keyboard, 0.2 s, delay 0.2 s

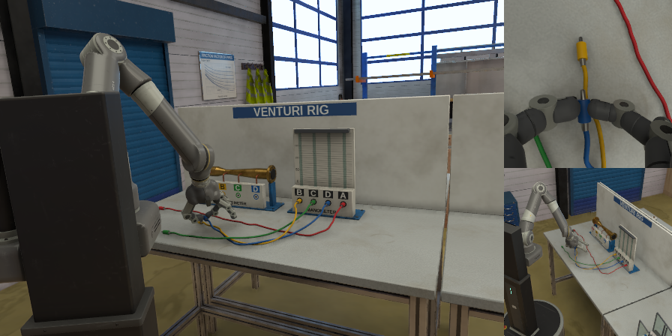R -193 431 1298, -5 86 50, 92 -16 37, 7, tips 0 -20 159, 30 103 173, 0 10 160, -30 95 176. Base. Camera 479, -1 20 98, 100 6 0

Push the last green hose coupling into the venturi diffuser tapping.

> a7 f12 s5 q7 l1 x7
